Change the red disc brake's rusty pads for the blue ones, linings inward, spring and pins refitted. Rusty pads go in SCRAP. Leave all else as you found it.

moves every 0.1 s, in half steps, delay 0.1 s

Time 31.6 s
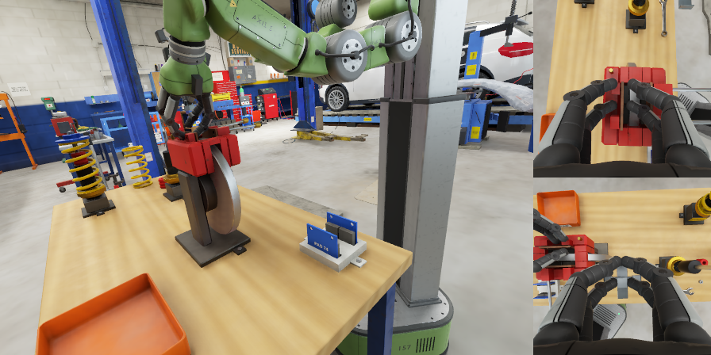C519 R443494422467591474439500579000t519493646i518506646m482514646r482486646e522471478 L454512385467585542578500562012t518514647i518486647m482486646r482514646e538486393

Lt500495500i500505500m500504500r500496500
Lt500495500i500505500m500504500r500496500
Lt500495500i500505500m500504500r500496500
Lt500496500i500505500m500504500r500495500
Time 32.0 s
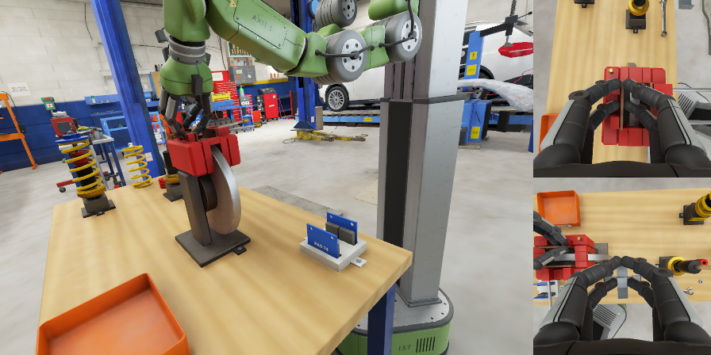C519 R443494423467591474439500579000t519493646i518506646m482514646r482486646e522471478 L454512385467585542578500562000t518508647i518492647m482490646r482510646e538486393

Lt500497500m500504500r500495500
Lt500496498i500506497m500505498r500495498
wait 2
L501496502m500504498
L501486502
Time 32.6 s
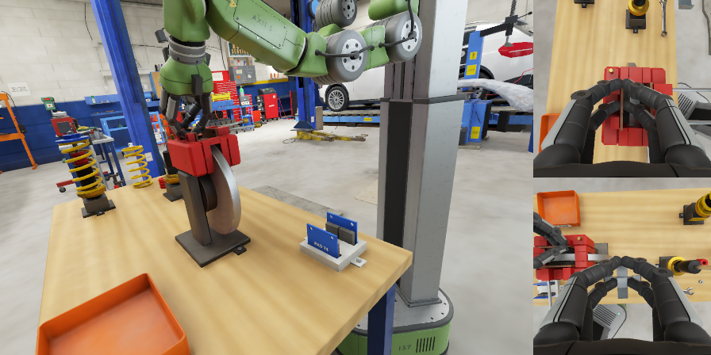C519 R443494423467591474439500579000t519493646i518506646m482514646r482486646e522471478 L454512385467585542578500562000t518506647i518494647m482492646r482508647e538486393

L504474502
L504456502
L504444502t500497498i500505498
L501432502
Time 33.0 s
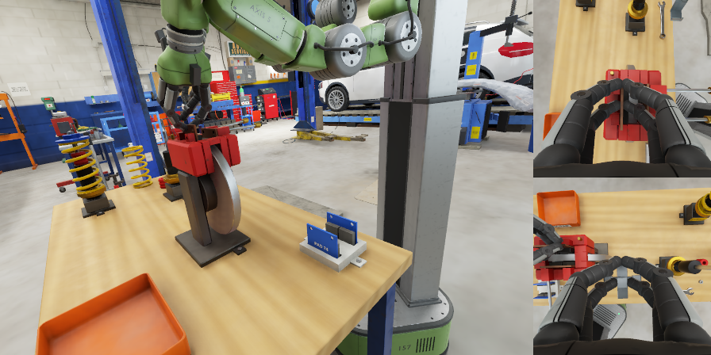C519 R443494422467591474439500579000t519493646i518506646m482514646r482486646e522471478 L454506385467584542578500562000t518506647i518494647m482492646r482508647e538484392

L502434503
L502444503t500497499
L502458503i500504498
L503476501
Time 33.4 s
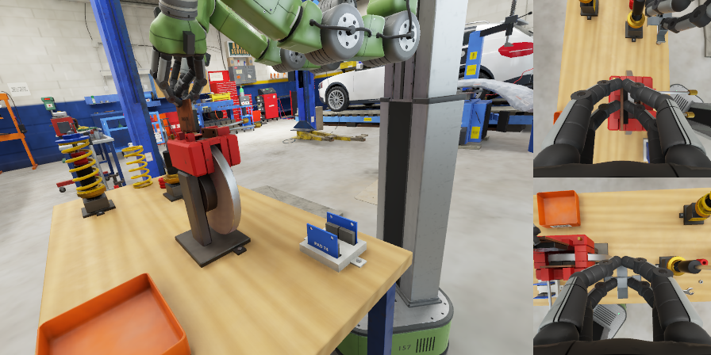C519 R443494423467591474439500579000t519493646i518506646m482514646r482486646e522471478 L454493385467585542578500562000t518506646i518494647m482492646r482508647e536474391

Lt500497499
hold
L502496503
hold
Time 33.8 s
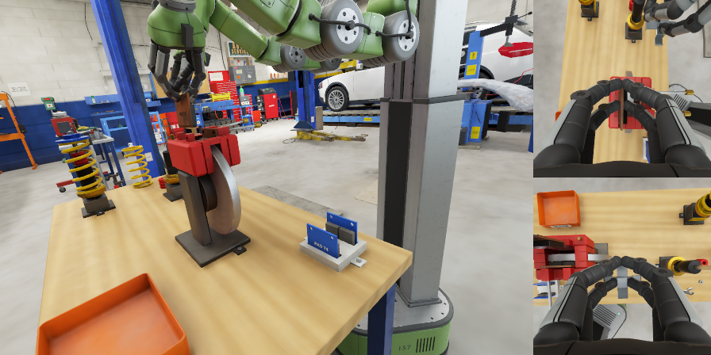C519 R443494422467591474439500579000t519493646i518506646m482514646r482486646e522471478 L454492385467585542578500562000t518506646i518493646m482492646r482508647e536473391

L508496487500492500500t500498498
L515496466500482500500
L521496442500472500500
L524496426500466500500
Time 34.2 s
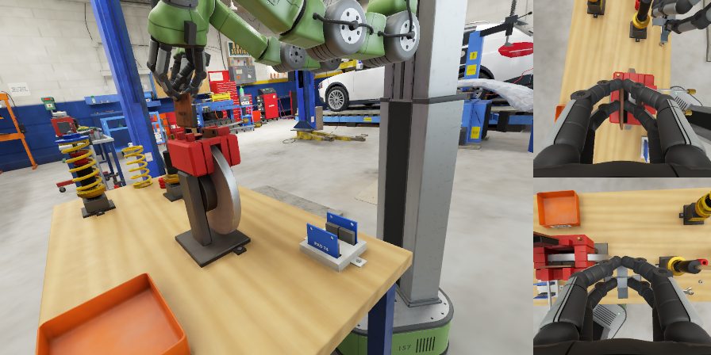C519 R443494423467591474439500579000t519493646i518506646m482514646r482486646e522471478 L455492380463584539573500568000t518507646i518494646m482492646r482508647e537474391

L526498417499462498500
L524500418499460498500
L519508424500460500500
L512518429501460502500
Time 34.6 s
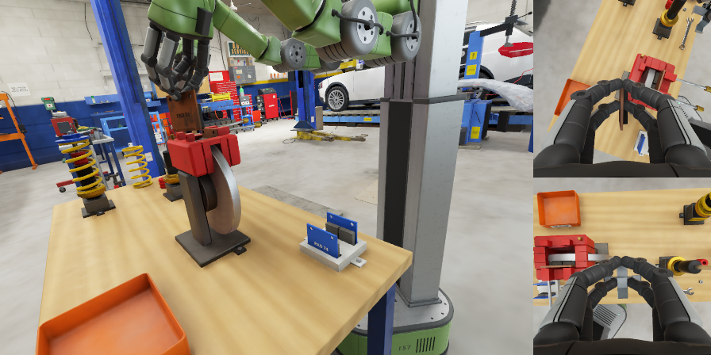C519 R443494422467591474439500579000t519493646i518506646m482514646r482486646e522471478 L459492362455585528552499586000t518507646i518494646m482492646r482508647e541475387

L503532433504462502500
L495544438505462504500
L488556443508460504500
L482564449508460504500
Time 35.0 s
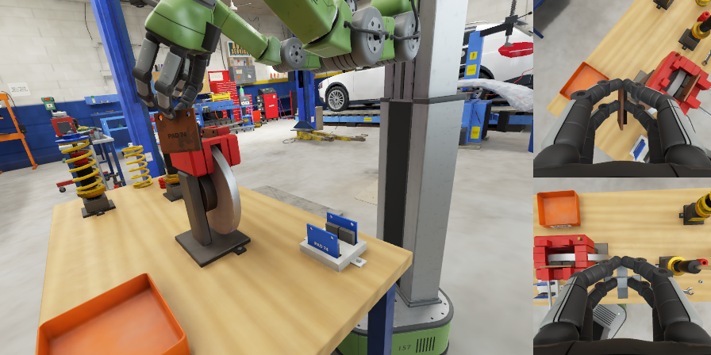C519 R443494422467591474439500579000t519493646i518506646m482514646r482486646e522471478 L458502346446583517523495597000t518507646i518494646m482492646r482508647e544482383

L478568452509462506500
L476572454509462506500
L474572455509462506500
L474574455509462506500
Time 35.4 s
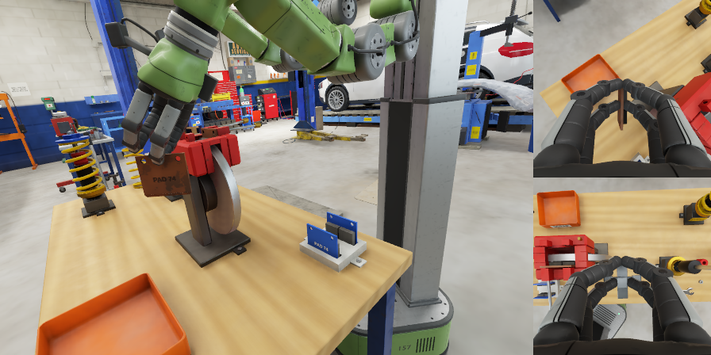C519 R443494422467591474439500579000t519493646i518506646m482514646r482486646e522471478 L453515337441580509499489599000t518507646i518494646m482491646r482508647e544487382

L474574455509462506500
L476574454509460506500
L474572455509460506500
L474572455509462506500t500498499
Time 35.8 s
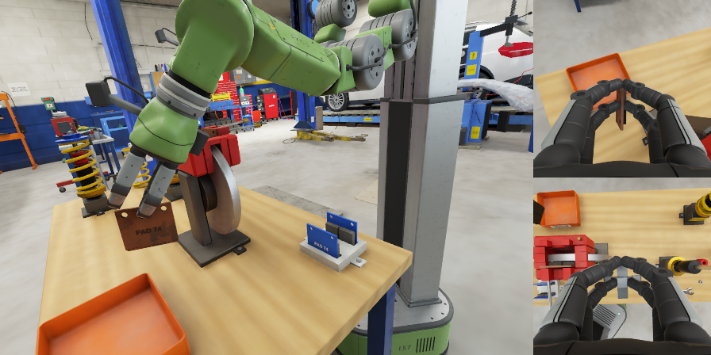C519 R443494422467591474439500579000t519493646i518506646m482514646r482486646e522471478 L448531326438578498473481595000t518507646i518494646m482491646r482508647e543491381

L474572455509462506500
L475568456509462506500
L479556466506468506500
L484540477505478504500
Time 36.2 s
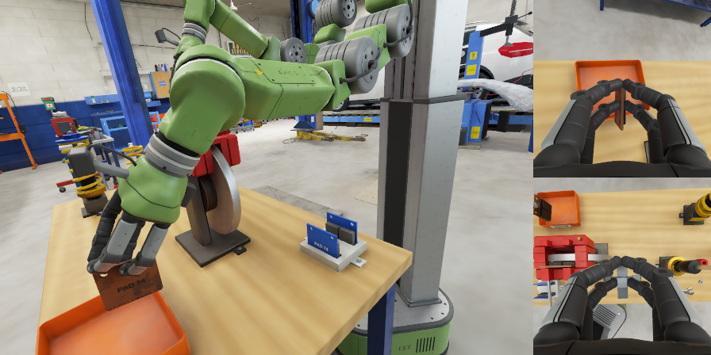C519 R443494422467591474439500579000t519493646i518506646m482514646r482486646e522472478 L442546316437576487451473583000t518507646i518494646m482491646r482508647e539492377

L491520490502488503500
L497504499
hold
hold
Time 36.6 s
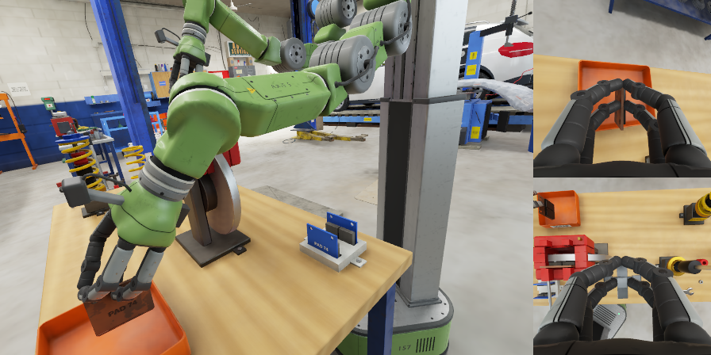C519 R443494422467591474439500579000t519493646i518506646m482514646r482486646e522472478 L440551313437576483445471578000t518507646i518494646m482491646r482508647e537492376

hold
L501514502e491486494
Re499492498 L500532500e489490491
L500540500501498502500
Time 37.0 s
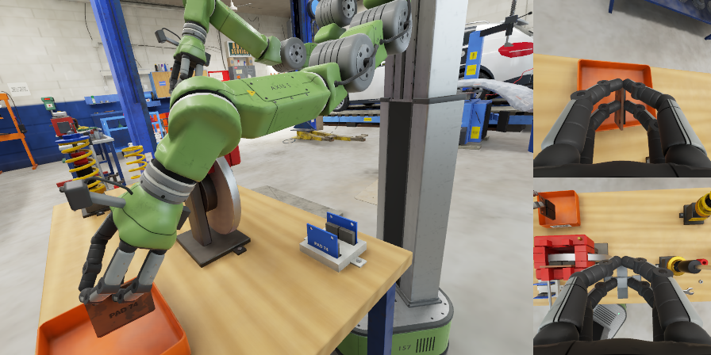C519 R443494422467591474439500579000t519493646i518506646m482514646r482486646e522471478 L440554313437576483445471578000t518507646i518494646m482491646r482508647e536490375

L501538502
L503528501
L508520497497500502500
L514512493496498505500
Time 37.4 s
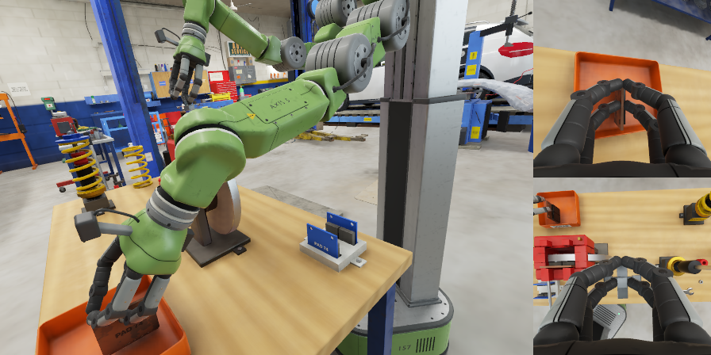C519 R443494422467591474439500579000t519493646i518506646m482514646r482486646e522471478 L440561313436575483445470578000t518507646i518494646m482491646r482508647e534491374

L517506489496498505500
Lt500501500i500500499m500501499r500499499
L506500498t500507500i500493500m500496500r500504499
Lt500511501i500488501m500492501r500508500
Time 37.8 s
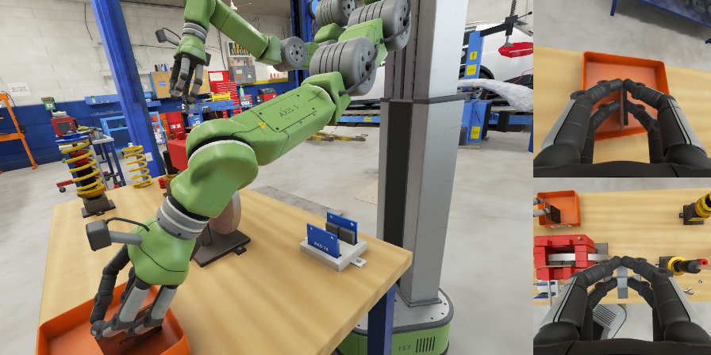C519 R443494423467591474439500579000t519493646i518506646m482514646r482486646e522471478 L442562310435573481445471578000t518508646i518493646m482491646r482509646e536493374

Lm500492501r500508500
hold
L502492503t500501500
L502472503
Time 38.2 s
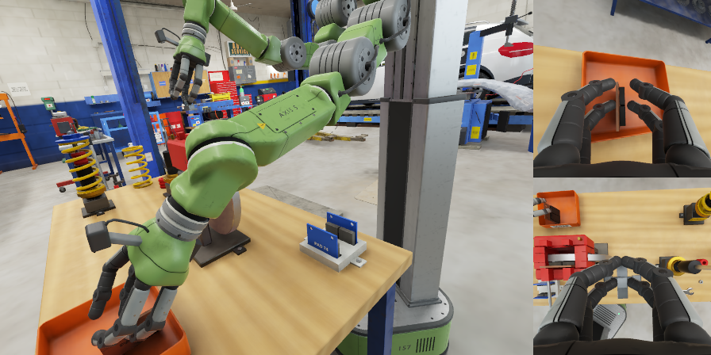C519 R443494422467591474439500579000t519493646i518506646m482514646r482486646e522471478 L442563310435573481445471578020t518518647i518482647m482483647r482516646e536493374

L505450504t500499500i500501500
L518434512497510499500
L535434523494520499500
L551456533494528499500
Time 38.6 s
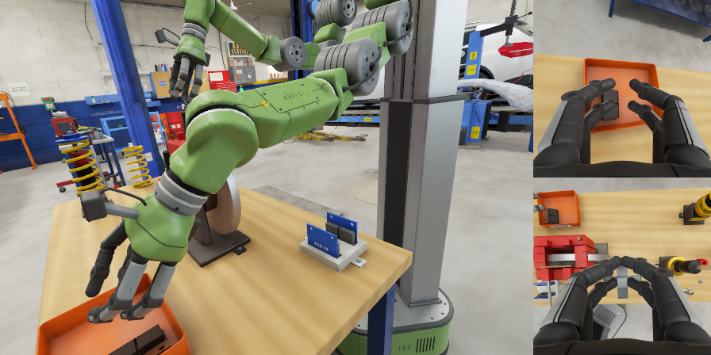C519 R443494422467591474439500579000t519493646i518506646m482514646r482486646e522471478 L444553312434573483448472581019t518517647i518483647m482483647r482517646e539493376

L563482540493536497500
L568498541492540498500
R501498502 L566500540492540498500
L565502543492540498500
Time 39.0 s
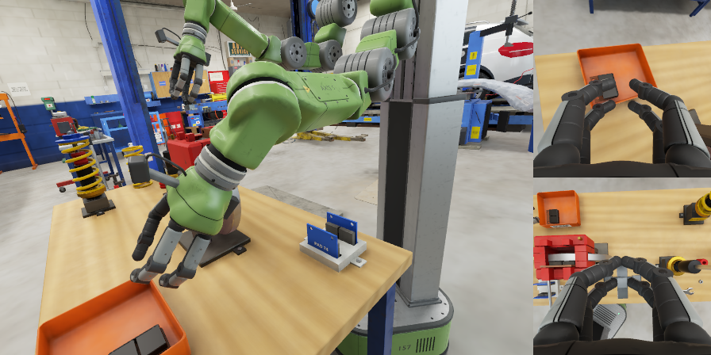C519 R443494422467591474439500579000t519493646i518506646m482514646r482486646e522471478 L458549321433574497472478593018t518517647i518483647m482483647r482517646e550498382

L565502543491540497500
L568502543492540496500
L568500543493540497500
L567502542493540497500
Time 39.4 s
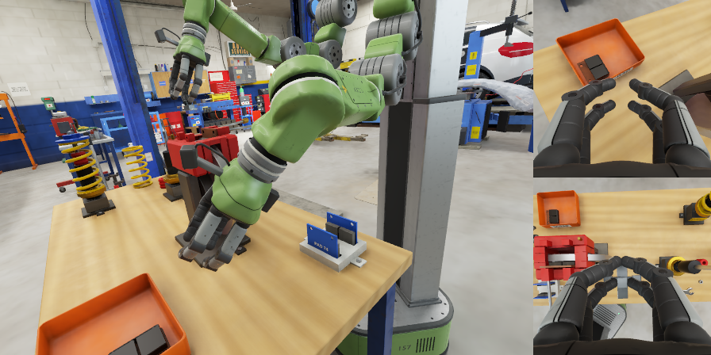C519 R443494423467591474439500579000t519493646i518506646m482514646r482486646e522471478 L470549328435575509494484599018t518517647i518483647m482483647r482517646e556500385

L567502542492540498500
L565502543492540498500
L565502543492540496500
L565500543492540496500
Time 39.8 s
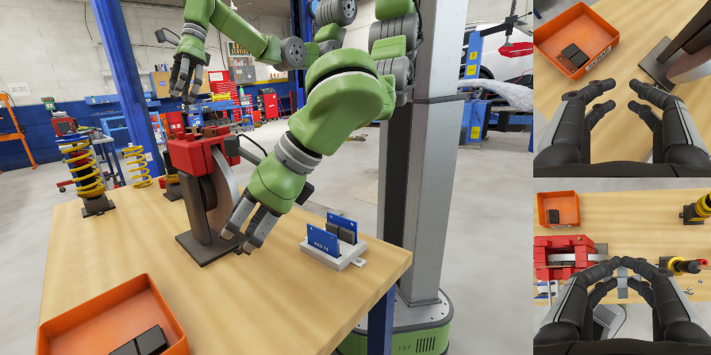C519 R443494422467591474439500579000t519493646i518506646m482514646r482486646e522471478 L483550337440577521521490597018t518517647i518483647m482483647r482517646e562501389

L567500542493540497500
L565502543493540497500
L565502543492540496500
L566502544492540496500
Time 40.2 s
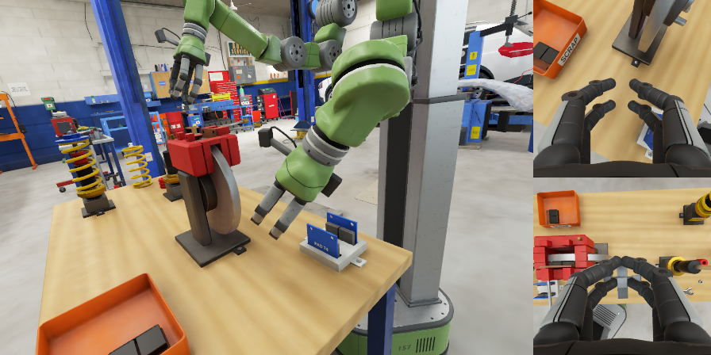C519 R443494423467591474439500579000t519493646i518506646m482514646r482486646e522471478 L497551346449580531547495588018t518517647i518483647m482483647r482517646e566501393

L565500543492540498500
L564502541493540497500
L561502541493538497500
L550502534493530497500
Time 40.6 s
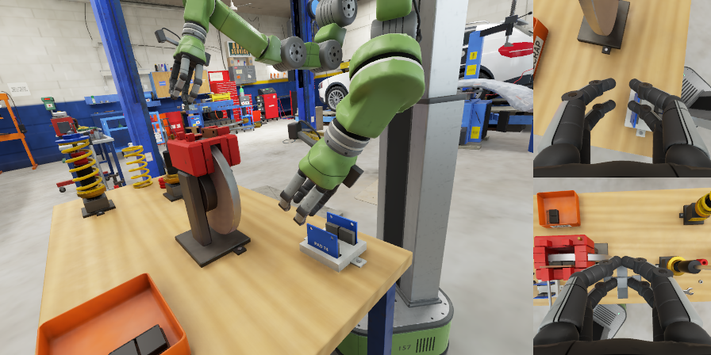C519 R443494423467591474439500579000t519493646i518506646m482514646r482486646e522471478 L510551354460583539569499572018t518517647i518483647m482483647r482517646e570501398

L534500525496522498500
L519500514499512498500
hold
hold
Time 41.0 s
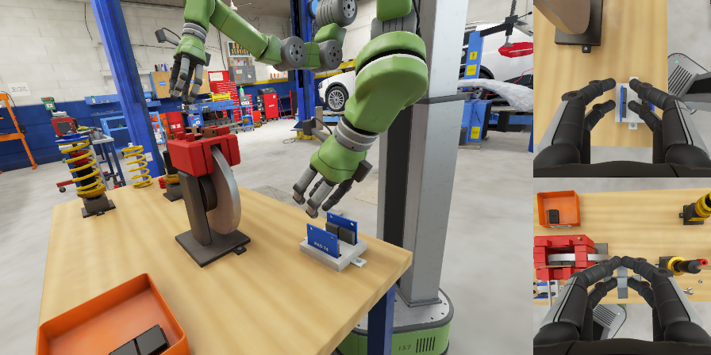C519 R443494423467591474439500579000t519493646i518506646m482514646r482486646e522471478 L516551358466585541578500563018t518517647i518483647m482483647r482517646e572500402

hold
L501520502500502500500
L501540502
L501546502
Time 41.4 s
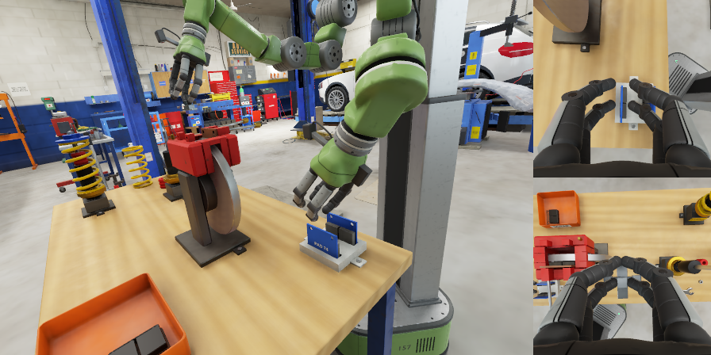C519 R443494423467591474439500579000t519493646i518506646m482514646r482486646e522471478 L516554358467585542578500562018t518517647i518483647m482483647r482517646e571500401

L501538502
L501532502
L501524502
L501512502
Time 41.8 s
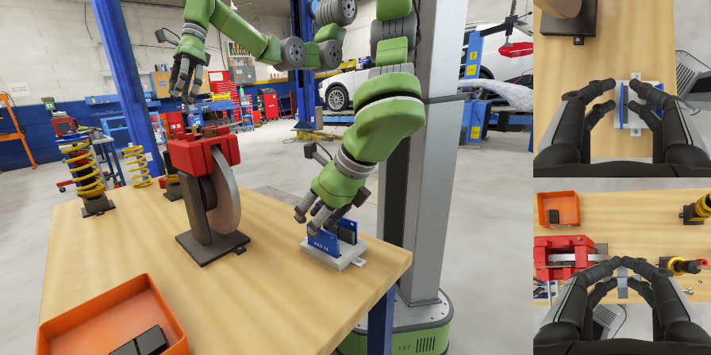C519 R443494422467591474439500579000t519493646i518506646m482514646r482486646e522471478 L516563358467585542578500562018t518517647i518483647m482483647r482517646e571504401

hold
hold
Lt500497500i500504500m500504500r500498501
Lt500495500i500506500m500506500r500496500
Lt500495500r500495500
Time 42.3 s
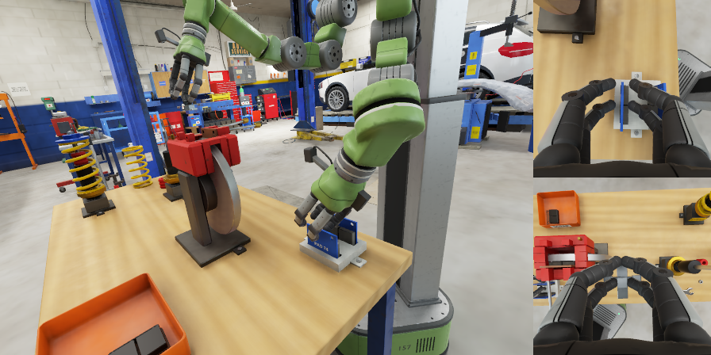C519 R443494423467591474439500579000t519493646i518506646m482514646r482486646e522471478 L516564358467585542578500562017t518516647i518484647m482483647r482517646e571505401

Lt500495500i500506500m500506500r500494500
Lt500495500i500506500m500506500r500495500
Lt500495500i500506500m500506500r500495500
Lt500495500i500505500m500506500r500495500
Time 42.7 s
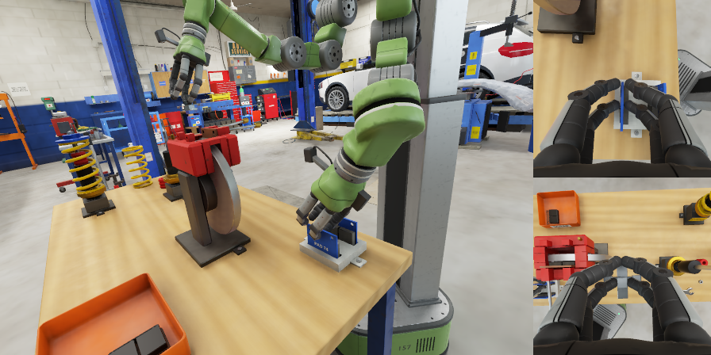C519 R443494423467591474439500579000t519493646i518506646m482514646r482486646e522471478 L516564358467585542578500562002t518509647i518492647m482491647r482510647e571505401

Lt500496500m500502499r500497500
Lt500492496i500514493m500514493r500487494
Lt500488493i500520489m500520489r500481490
Lt500495497i500509495m500510495r500491495
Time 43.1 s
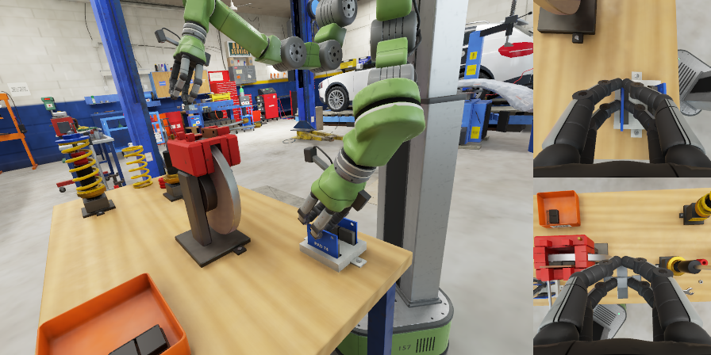C519 R443494423467591474439500579000t519493646i518506646m482514646r482486646e522471478 L516564358467585542578500562000t518506647i518494647m482493647r482508647e571505401

Lt500498499i500504498m500506498r500496498
Lt500499499
L501488502i500504498
L501478502
L501464502
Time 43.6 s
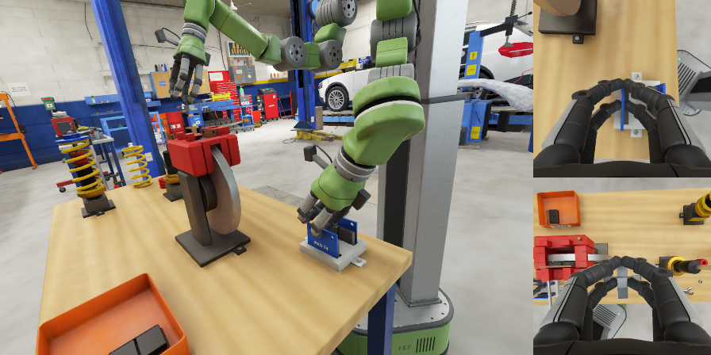C519 R443494422467591474439500579000t519493646i518506646m482514646r482486646e522471478 L516562358467585542578500562000t518507646i518494647m482493647r482509647e571504401

L504458502t500498499
L503458501500502500500
L501466502
L501480502
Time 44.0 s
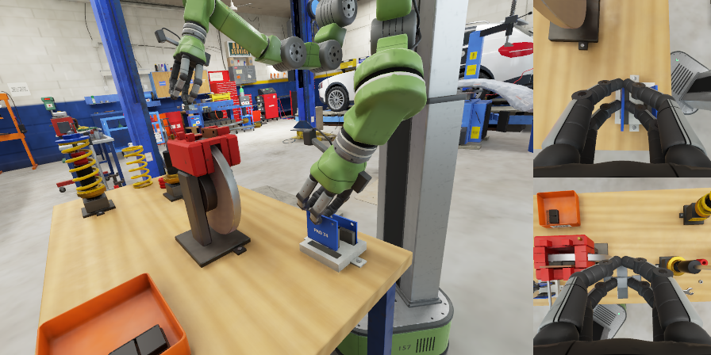C519 R443494423467591474439500579000t519493646i518506646m482514646r482486646e522471478 L516555358467585542579500562000t518507646i518495646m482493647r482510647e571501401

hold
hold
hold
hold
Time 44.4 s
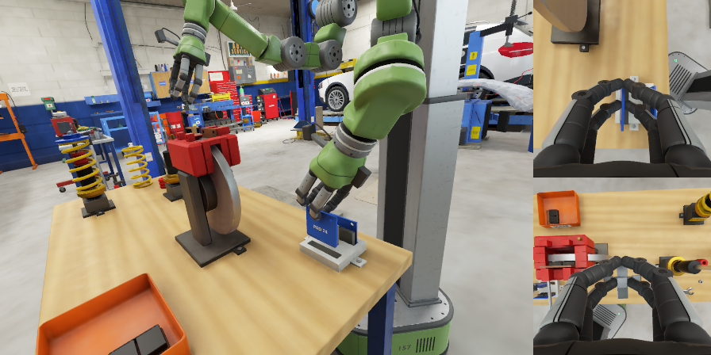C519 R443494422467591474439500579000t519493646i518506646m482514646r482486646e522471478 L516554358467585542579500562000t518508646i518495646m482493647r482510647e571500401

L486482497500496500500
L469464490500494500500
L452444482498490501500
L441432477500488500500
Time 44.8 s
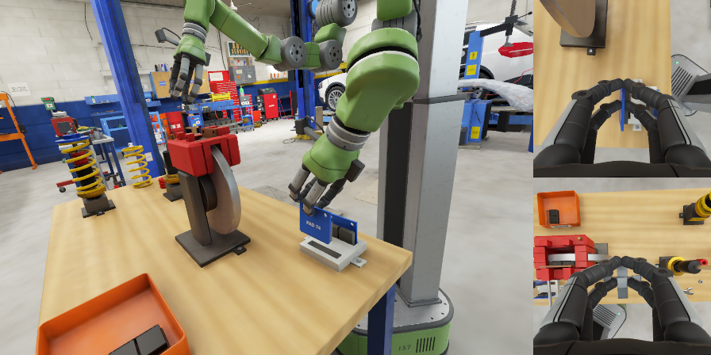C519 R443494423467591474439500579000t519493646i518506646m482514646r482486646e522471478 L510548356466585541576500565000t518508646i518495646m482493647r482510647e569498398

L437420478500488500500
L436414483500488500500
L441410492498488501500
L450406500498488501500i500503498
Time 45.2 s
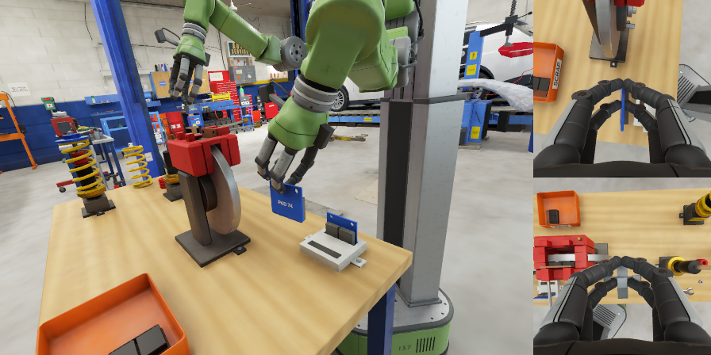C519 R443494422467591474439500579000t519493646i518506646m482514646r482486646e522471478 L498533352463585538571499571000t518508646i518495646m482493647r482510647e564492393

L455402509498490501500
L458400514501490502500
L461400517501492502500
L462400519500492500500
